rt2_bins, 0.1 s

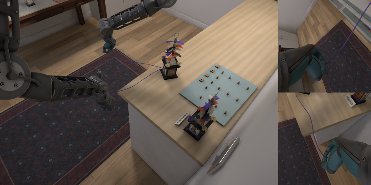R 110 -160 863, -57 -20 -79, 61 54 -58, 0, tips 18 37 106, 19 50 107, 7 45 63, -11 43 55. L -207 106 862, -22 -46 -86, 24 -88 41, 0, tips 17 -39 105, 20 -48 106, 7 -45 63, -10 -43 56. Base. Camera 603 -383 1612, -44 44 -79, 70 72 1

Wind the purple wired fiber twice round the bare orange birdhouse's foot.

0 124 128 130 126 133 126 255 128 128 128 128 128 128 128 128 128 128 128 128 130 124 120 127 127 129 255 128 128 128 128 128 128 128 128 128 128 128 128 128 128 128
